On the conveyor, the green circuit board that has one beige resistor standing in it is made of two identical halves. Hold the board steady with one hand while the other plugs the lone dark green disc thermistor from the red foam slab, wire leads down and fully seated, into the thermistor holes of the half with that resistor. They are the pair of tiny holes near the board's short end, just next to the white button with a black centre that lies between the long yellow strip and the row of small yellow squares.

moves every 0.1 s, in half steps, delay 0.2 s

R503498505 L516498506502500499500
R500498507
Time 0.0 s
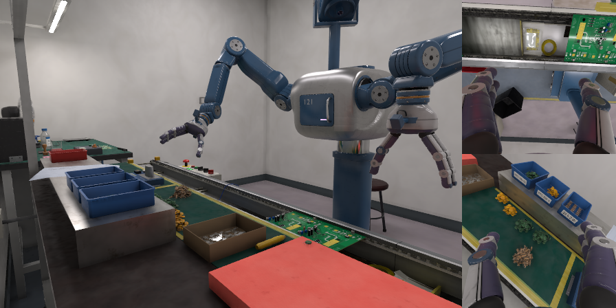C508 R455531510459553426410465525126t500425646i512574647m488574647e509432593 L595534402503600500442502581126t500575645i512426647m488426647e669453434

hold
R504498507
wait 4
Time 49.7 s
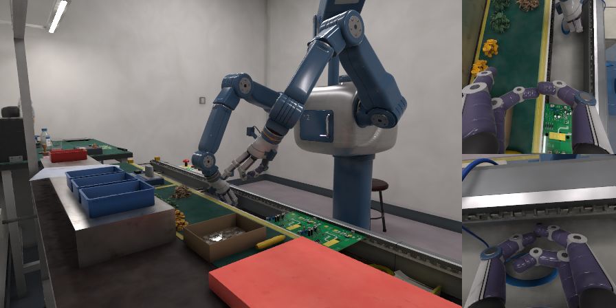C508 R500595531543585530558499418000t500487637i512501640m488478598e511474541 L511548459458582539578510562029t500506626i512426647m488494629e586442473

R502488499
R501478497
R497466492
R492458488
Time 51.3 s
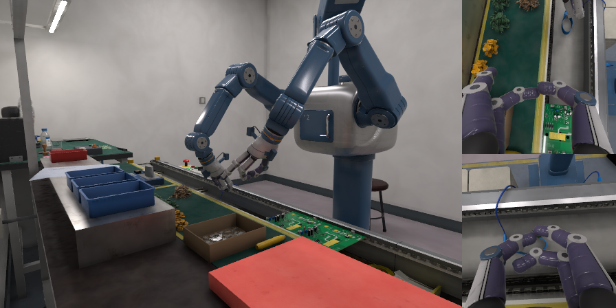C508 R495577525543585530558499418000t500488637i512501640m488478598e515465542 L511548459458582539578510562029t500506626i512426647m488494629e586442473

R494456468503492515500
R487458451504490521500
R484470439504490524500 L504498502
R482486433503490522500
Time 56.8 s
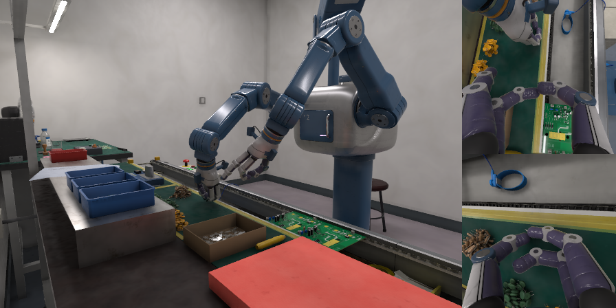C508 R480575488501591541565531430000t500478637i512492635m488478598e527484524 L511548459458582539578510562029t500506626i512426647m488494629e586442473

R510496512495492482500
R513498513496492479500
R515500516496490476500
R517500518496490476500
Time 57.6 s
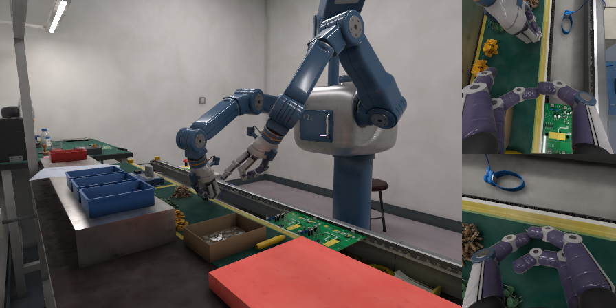C508 R481574487521591535577507437000t500478637i512492635m488478598e520491527 L511548459458582539578510562029t500506626i512426647m488494629e586442473

hold
hold
hold
hold
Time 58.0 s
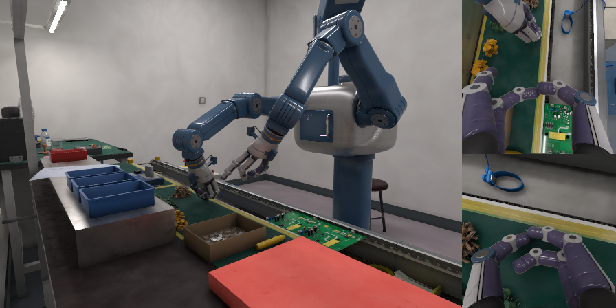C508 R481574488524590536578504438000t500478637i512492635m488478598e519493528 L511548459458582539578510562029t500506626i512426647m488494629e586442473

hold
hold
R517498518
hold
hold
R518498517
R519500518
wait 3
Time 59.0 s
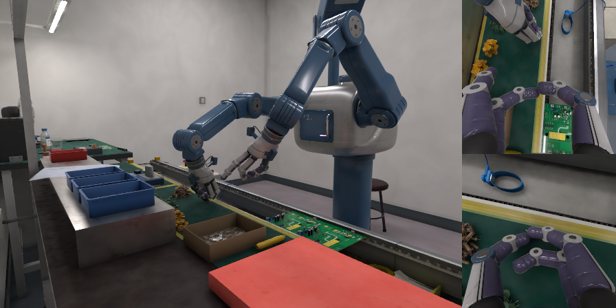C508 R481575488524590535578504438000t500478637i512492635m488478598e520492528 L511548459458582539578510562029t500506626i512426647m488494629e586442473

Rt500490503i500505504
Rt500489504i500507505
Rt500489504
Rt500494501i500505503
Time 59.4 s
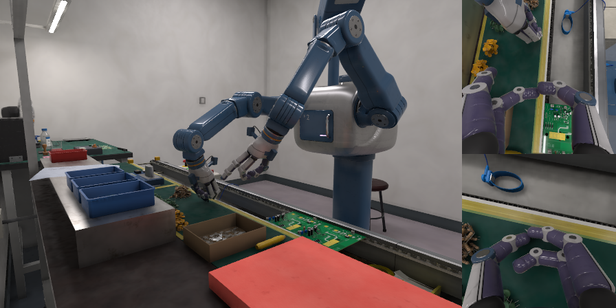C508 R481575488524590535578504438000t500474638i512493636m488478598e520492528 L511548459458582539578510562029t500506626i512426647m488494629e586442473

Rt500496499i500501501
Rt500496499i500499500
Rt500497499
Ri500499499
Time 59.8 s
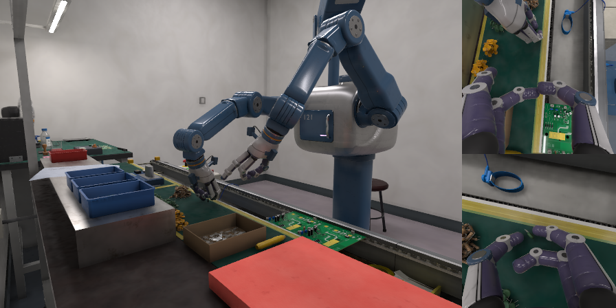C508 R481574488524590535578504438005t500466640i512499640m488478598e520492528 L511548459458582539578510562029t500506626i512426647m488494629e586442473

Rt500498500
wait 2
R518480520 L498498504503500501500
R516460521502504499500 L493500504506500498500
R508454523502518496500 L492500505511498498500
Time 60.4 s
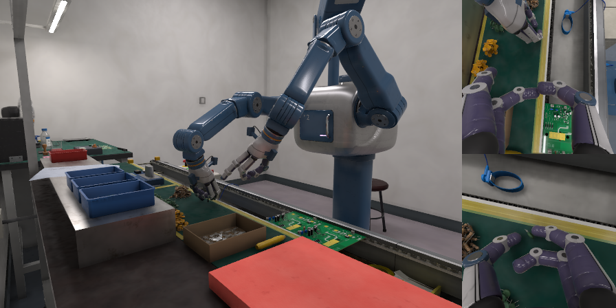C508 R481574488524590535578504438008t500463639i512497639m488478598e520491528 L511548459458582539578510562029t500506626i512426647m488494629e586443473

R500460526501532494500 L487500506512498497500
R502474532501532494500 L481504508514498496500
R510488529501520494500 L479506511512498497500
L490504511
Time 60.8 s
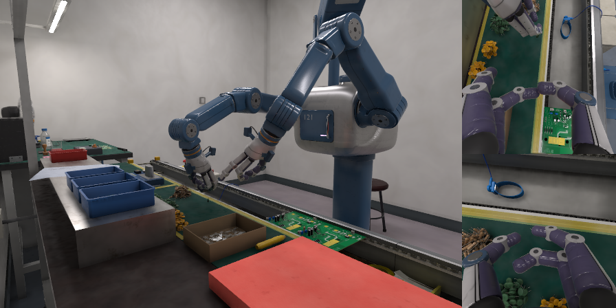C508 R479565488530590530567502426008t500463639i512497639m488478598e517487531 L508549459460580545577503563029t500506626i512426647m488494629e583447470

L499500506503500501500
hold
hold
Lt500512508i500501499m500509502
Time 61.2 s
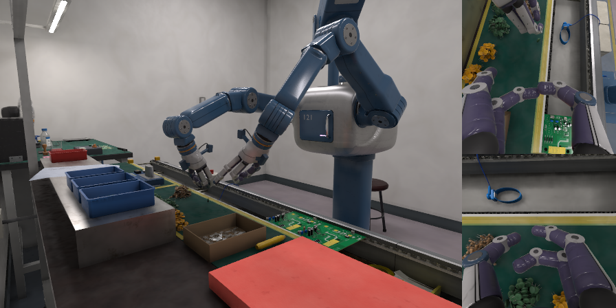C508 R478564489533590529563502422008t500463639i512497639m488478598e516488531 L506550460461578549577499564029t500506626i512426647m488494629e581448470

Lt500524511i500507501
Lt500523510i500518505m500509501
Lt500521505i500520504m500508501
Lt500513502i500518503m500505502
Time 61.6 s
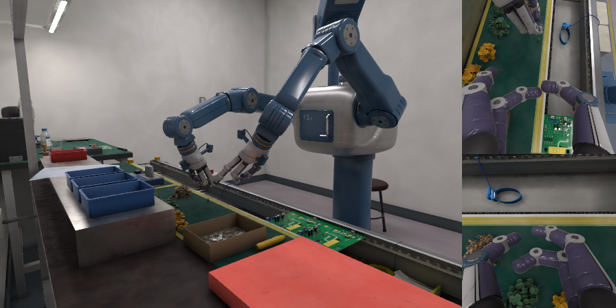C508 R478564489533590529563502422008t500463639i512497639m488478598e516488531 L506550460461578549577499564039t500521635i512430647m488501631e581448470

Lt500508502i500512501m500502504
Lt500506503i500510500m500499505
Lt500509505i500509499m500497505
Lt500511505i500507498m500497504
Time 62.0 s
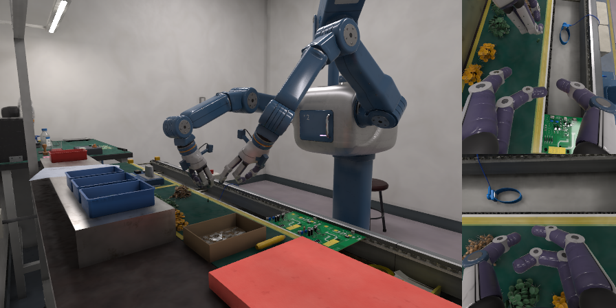C508 R478564489533590529563502422008t500463639i512497639m488478598e516488531 L506550460461578549577499564042t500538639i512450651m488506634e581448470

Lt500509504i500507498
Li500507498
Li500507498
Li500506497m500507492
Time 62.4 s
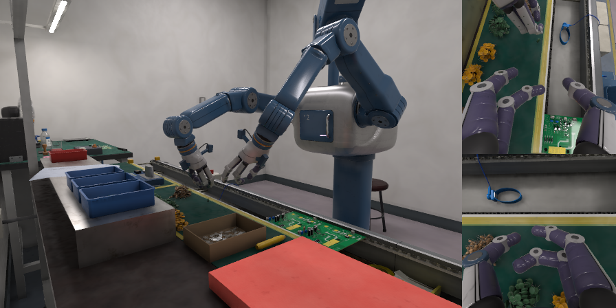C508 R478564489533590529563502422008t500463639i512497639m488478598e516488531 L506550460461578549577499564051t500549645i512460649m488503639e581448470

Li500504498m500514489
Lm500516487
Lm500513488
Lm500508490
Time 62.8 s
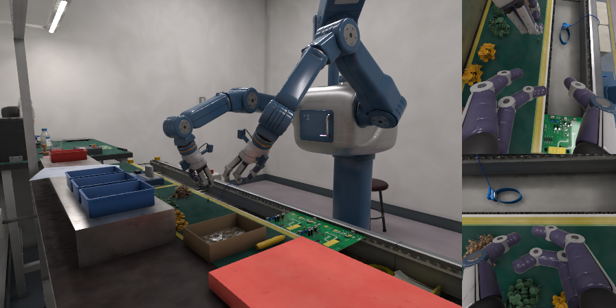C508 R478564489533590529563502422008t500463639i512497639m488478598e516488531 L506550460461578549577499564044t500550646i512467646m488511631e581448470

Lm500504492
Lm500502493
Lm500501493
Lm500501493
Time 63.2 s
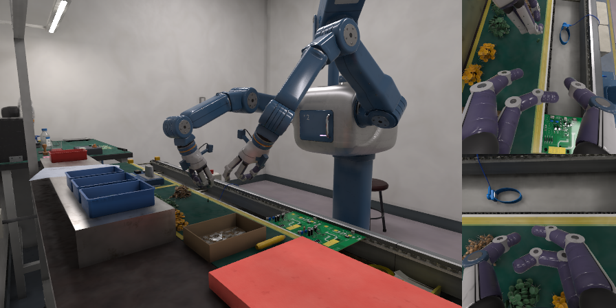C508 R478564489533590529563502422008t500463639i512497639m488478598e516488531 L506550460461578549577499564039t500550646i512467646m488521619e581448470

Lm500501493
Lt500497499m500500493
Lt500495498m500500493
Lm500500493
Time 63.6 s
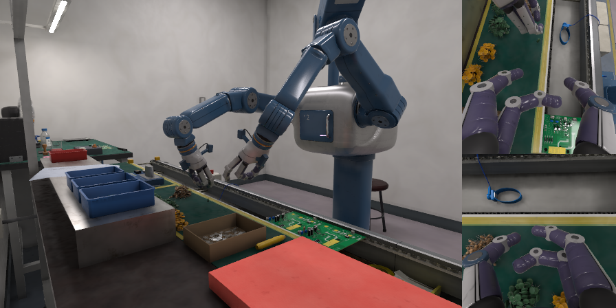C508 R478564489533590529563502422008t500463639i512497639m488478598e516488531 L506550460461578549577499564038t500550646i512467646m488523610e581448470

Lt500496498m500499493
R518500524502508499500 L498500508502500499500t500496498m500499493
R517500530501518497500 L492504513503500498500t500496498m500499495
R514500532501526494500 L487508516504500499500t500496498
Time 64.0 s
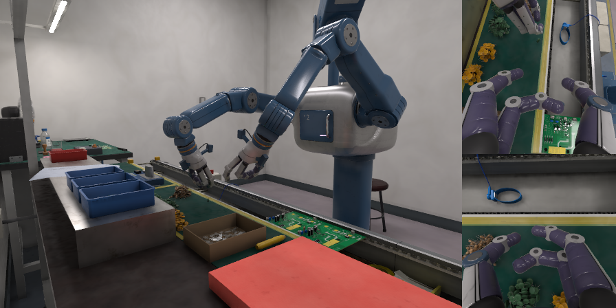C508 R478564489533590529563502422008t500463639i512497639m488478598e516487532 L506550461461578549577499564032t500545643i512467646m488522601e581449470

R512500533501532494500 L483508518506498498500
R513500534501536494500 L480510520506498498500
R512498533501536494500 L480510520506500498500
R508500531501536494500 L483512521507500500500
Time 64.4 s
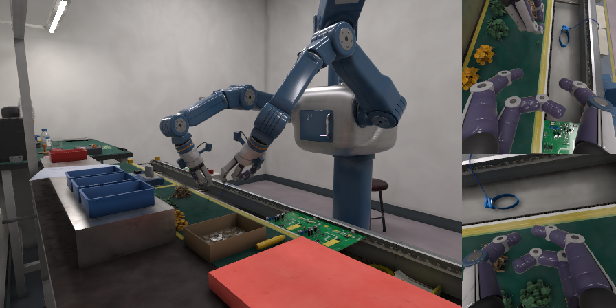C508 R477563492539590520545500411008t500463639i512497639m488478598e513482536 L502552463462577551576495564028t500540641i512467646m488522598e577452471

R506500527500536493500 L482510519507498500500
R502498525500538493500 L482510519506498498500
R498496523501536494500 L483510521506500498500
R495496522501536494500 L483510521506500498500
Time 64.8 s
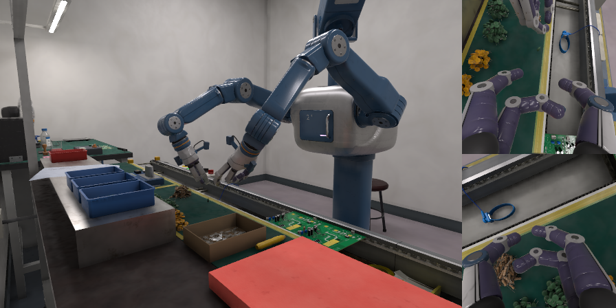C508 R476562495546588507519498402008t500463639i512497639m488478598e510477541 L497555467462575555576491565028t500540641i512467646m488522598e573457472

R490496518499536496500 L480510520507498500500
R488496515498536497500 L483512521507498500500
R488496515498536497500 L483510521506500498500
R488494515499536496500 L483510521506500498500
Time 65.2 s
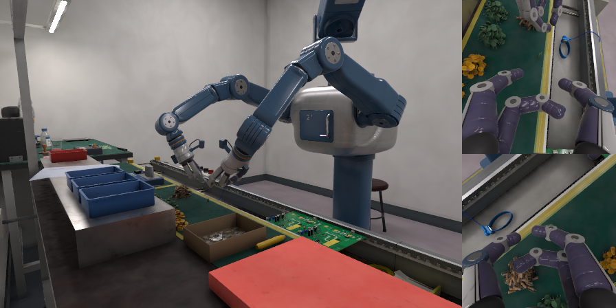C508 R472561498549587494492498400008t500463639i512497639m488478598e507474547 L493557471463573558575487565028t500540641i512467646m488522598e570462473

R485494514499536496500 L484510523506498498500
R485494514498536497500 L484510523506498498500
R485494514498536497500 L484510523507500500500
R485494514499536496500 L487510523507500500500
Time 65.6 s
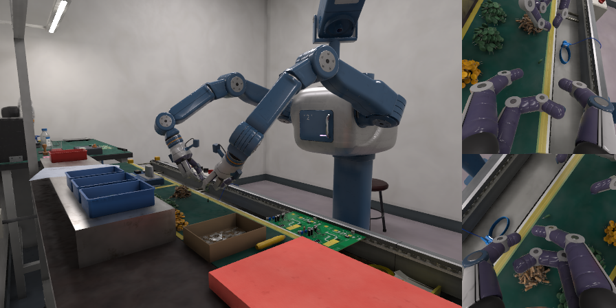C508 R468561500549585480466498406008t500463639i512497639m488478598e504472553 L488560475464571561574482564028t500540641i512467646m488522598e567467473

R485494514499538496500 L487512523506498498500
R485496514499538496500 L487512523506498498500
R485496514499536498500 L487510523506500498500
R486496512499532498500 L488508522504500499500
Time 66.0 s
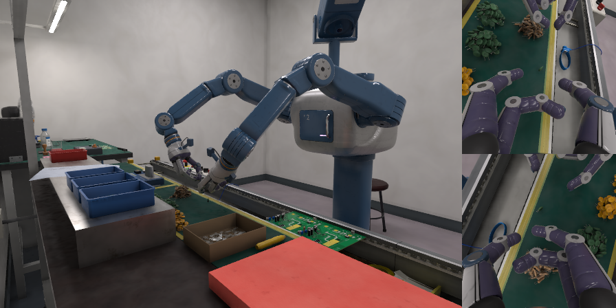C508 R464560502544583467441499419008t500463639i512497639m488478598e502468559 L484563479465569564574478564028t500540641i512467646m488522598e564473474

R489494509501528497500 L492508520504500499500
R494494509501522497500 L495506518504498499500
R496496508499516498500 L497502514
hold
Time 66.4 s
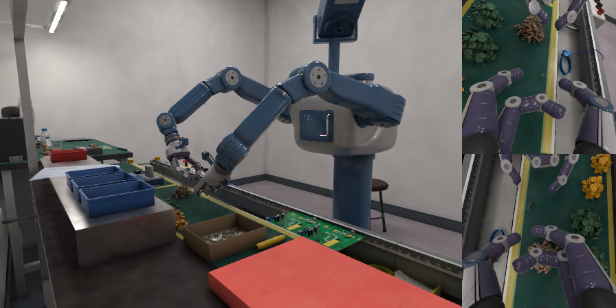C508 R461560503538582458425500434008t500463639i512497639m488478598e502465564 L481566482466567566573475563028t500540641i512467646m488522598e563477474

R501498504500504500500 L504498507501500502500
hold
L505496504
hold
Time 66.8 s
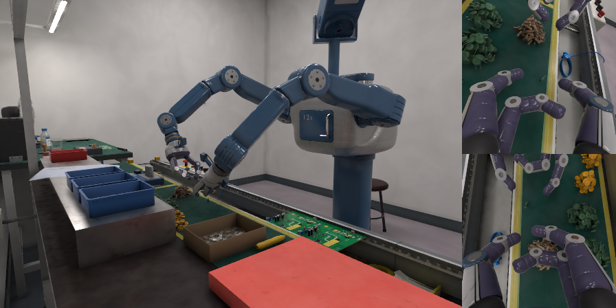C508 R460560504536582455421501438008t500463639i512497639m488478598e501465565 L480566483465566566573474564028t500540641i512467646m488522598e562478475

Lt500497500i500510500
Lt500478498i500513501
Li500513501
Lt500484497i500514499
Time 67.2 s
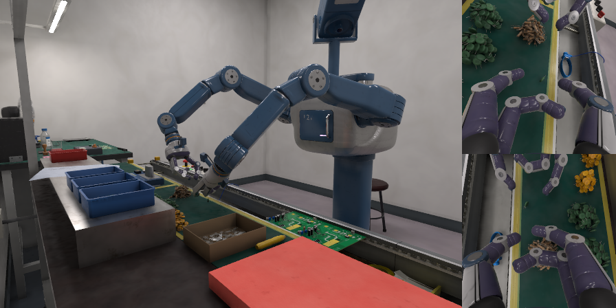C508 R460560504536582455421501438008t500463639i512497639m488478598e501465565 L480566483465566566573475564019t500535641i512474647m488522598e562478475

Li500515498
Lt500499500i500515497
Li500510498
Lt500501502
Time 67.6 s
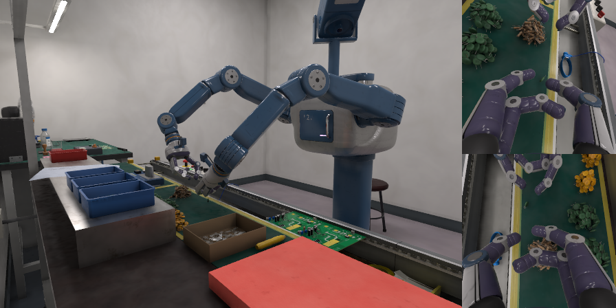C508 R460560503536582455421501438008t500463639i512497639m488478598e501465565 L480566483465566566573475564000t500519638i512490646m488522598e562478475

hold
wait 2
L507502510t500499499
L506508513499498503500
L505514518501498504500
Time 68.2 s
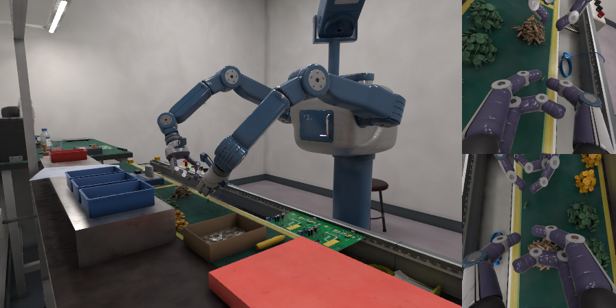C508 R460560503536582455421501438008t500463639i512497639m488478598e501465565 L480566483465566566573475564000t500520640i512496644m488522598e562478475

L504516521499496506500t500499499
L504522521
L505520518499498503500
L505516516
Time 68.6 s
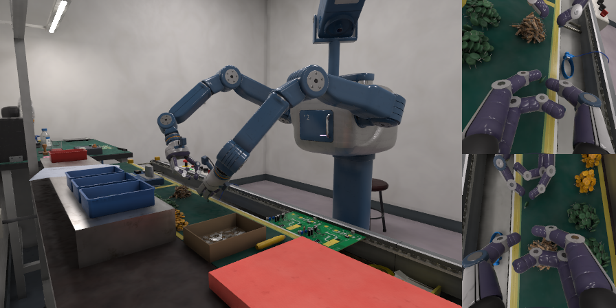C508 R460560503536582455421501438008t500463639i512497639m488478598e501465565 L480570486462566565572477566000t500518639i512496644m488522598e562479477

L505508511
hold
hold
hold
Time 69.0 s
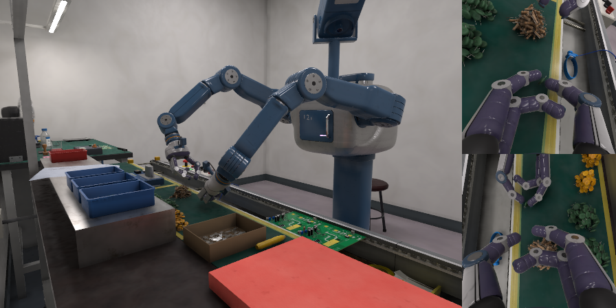C508 R460560503536582455421501438008t500463639i512497639m488478598e501465565 L480574488461566565572477566000t500518638i512496644m488522598e561480477

hold
hold
L505496504
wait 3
L506500506501496502500
L506504506501492502500
L507504507502492499500
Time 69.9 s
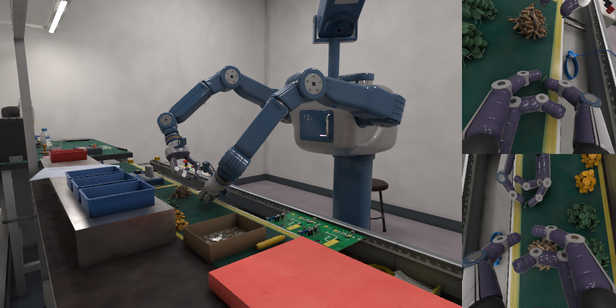C508 R460560503536582455421501438008t500463639i512497639m488478598e501465565 L480574487460565564571478567000t500518638i512496644m488522598e561480477

L507502507502494499500
L507500507
L507498507
hold
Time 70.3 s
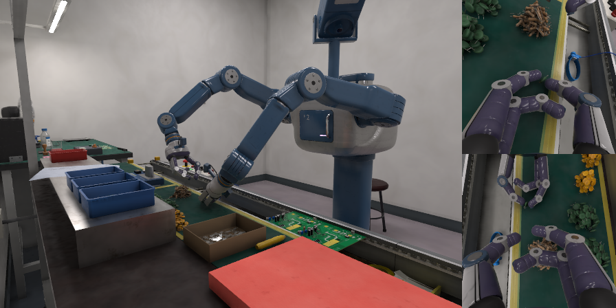C508 R460560503536582455421501438008t500463639i512497639m488478598e501465565 L480576488457565563568477570000t500518638i512496644m488522598e561480478

hold
Lt500493500
Lt500496502
Lt500496502
Lt500496502
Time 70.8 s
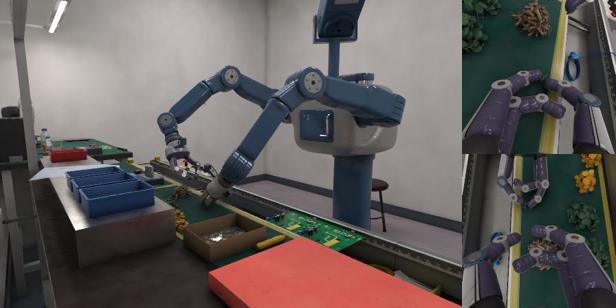C508 R460560503536582455421501438008t500463639i512497639m488478598e501465565 L480575488457565563568477570000t500514639i512496644m488522598e561479478

Lt500495501
Lt500495500
hold
hold
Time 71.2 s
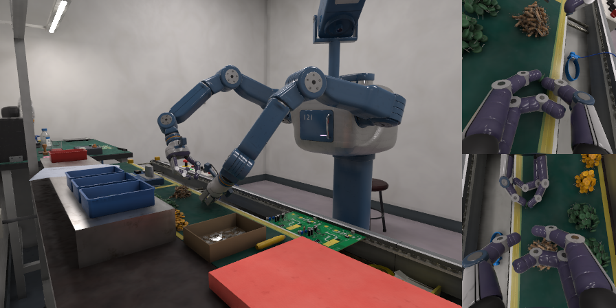C508 R460560504536582455421501438008t500463639i512497639m488478598e501465565 L480575488458565563568477570000t500512641i512496645m488522598e561479478

Li500500499
Li500501499
hold
hold
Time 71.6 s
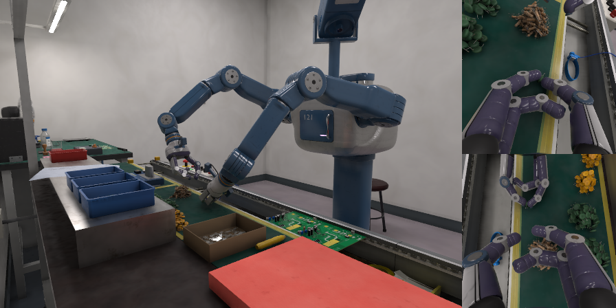C508 R460560504536582455421501438008t500463639i512497639m488478598e501465565 L481575488458565563568477570000t500512641i512495644m488522598e561479478

Li500502499
hold
Li500502500
hold
L502500503
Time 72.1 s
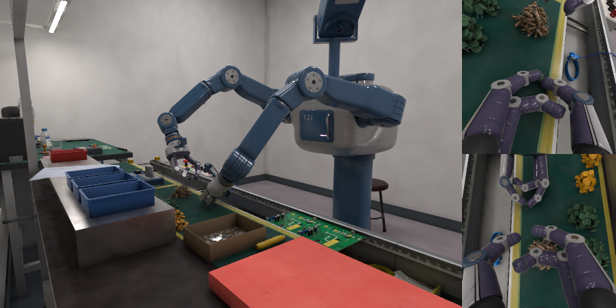C508 R460560504536582455421501438008t500463639i512497639m488478598e501465565 L481575488458565563568477570000t500512641i512496644m488522598e561479478

hold
L503498505i500501500
hold
Li500500499
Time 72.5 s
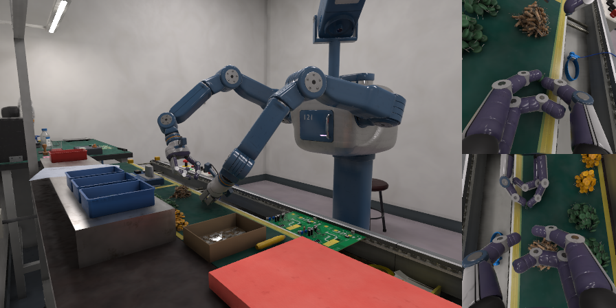C508 R460560504536582455421501438008t500463639i512497639m488478598e501465565 L481575488458565563568476570000t500512641i512496645m488522598e561479478

hold
L503498505i500499499
Li500500499
Lt500497500i500501499
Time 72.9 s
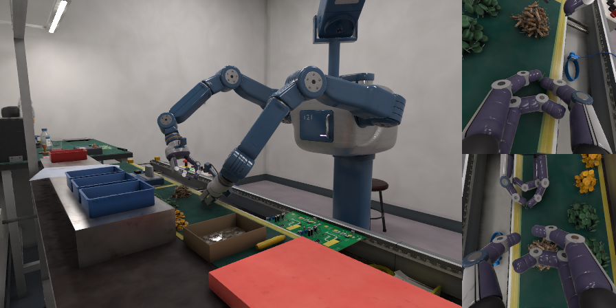C508 R460560503536582455421501438008t500463639i512497639m488478598e501465565 L480575488457565563568477570000t500511641i512495644m488522598e561479478

Lt500497500i500502499
Li500503500
Li500504500
hold
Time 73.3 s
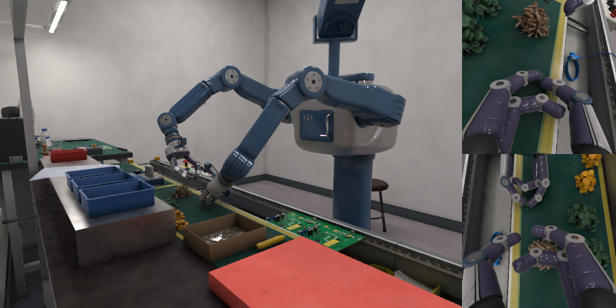C508 R460560504536582455421501438008t500463639i512497639m488478598e501465565 L480575488457565563568477570000t500510642i512494644m488522598e561479478

hold
Li500504499
Li500504498
hold
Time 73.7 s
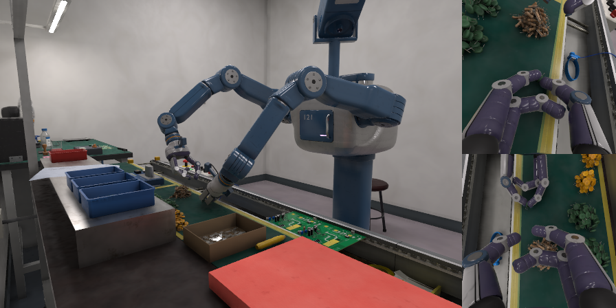C508 R460560503536582455421501438008t500463639i512497639m488478598e501465565 L480575488457565563568477570000t500510642i512495645m488522598e561479478

L503498505i500502498
L503496505i500501499
L503494505i500500499
hold
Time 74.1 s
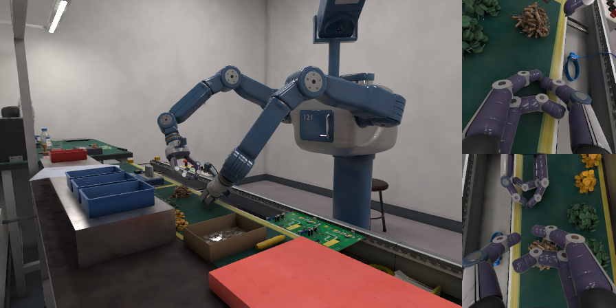C508 R460560503536582455421501438008t500463639i512497639m488478598e501465565 L480575488458565563568477570000t500510642i512496645m488522598e561479478

Lt500497500
Lt500497500i500503498
Lt500496500i500505498
Li500507497
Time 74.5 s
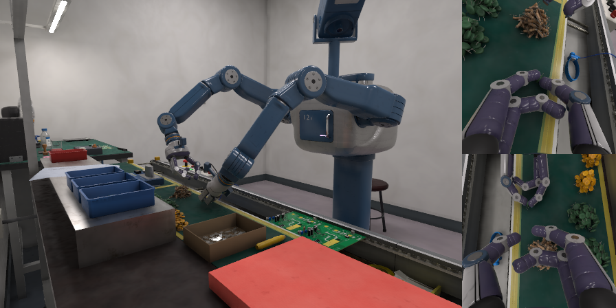C508 R460560503536582455421501438008t500463639i512497639m488478598e501465565 L480574488457565563568477570000t500508642i512494645m488522598e561479478

hold
hold
L506492506
L506486506
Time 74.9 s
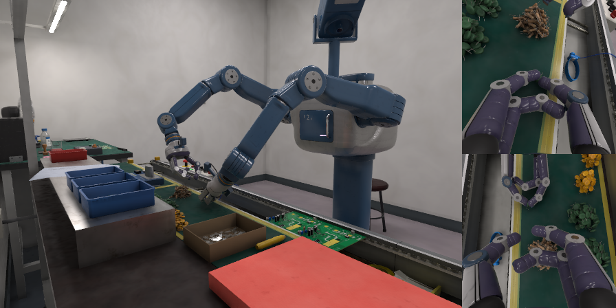C508 R460560503536582455421501438008t500463639i512497639m488478598e501465565 L480574488457565563568477570000t500507643i512494645m488522598e561479478

L504476507
L504468507
L503462505
L505460504
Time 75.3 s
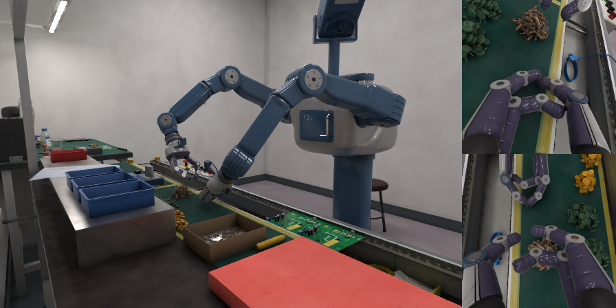C508 R460560503536582455421501438008t500463639i512497639m488478598e501465565 L480571488457565563567477570000t500508643i512494645m488522598e562475479

L506464506
L504472507
L504484507
L503490505
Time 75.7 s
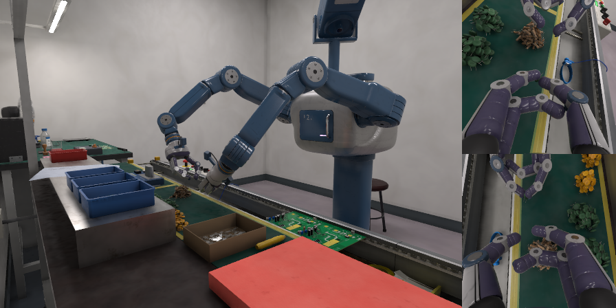C508 R460560503536582455421501438008t500463639i512497639m488478598e501465565 L480564488457565563567477570000t500508643i512494645m488522598e563471481

hold
hold
hold
R504492502 L506494506
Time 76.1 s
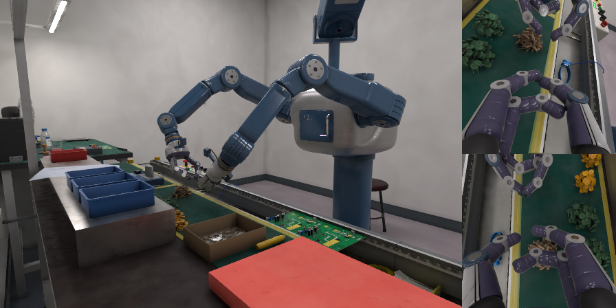C508 R460560503536582455421501438008t500463639i512497639m488478598e501465565 L480563488457565563568477570000t500508643i512494645m488522598e563470481

R504484502e489528479 L506484506e493524478
R505472504e489514479 L505470504e492510477
R503458505e487502480 L506458506e492498477
R503450505e490496481 L506450506e493490478
R502440503e490490481 L504438507e495484482
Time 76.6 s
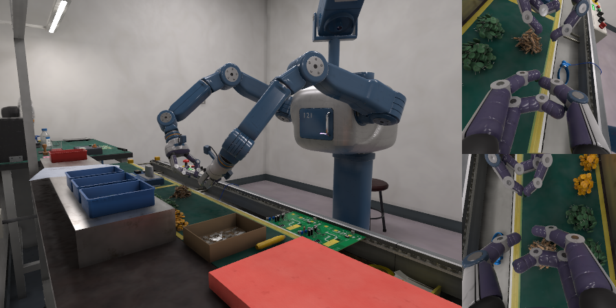C508 R460556503536582455421501438008t500463639i512497639m488478598e502460565 L480559488457565563568477570000t500508643i512494645m488522598e563465481

R505444504e490494481 L504442507e494486480
R505450504e489498479 L504450507e493492478
R503456505e487502477 L506456506e492496477
R502456503e487502477 L506456506e492496477
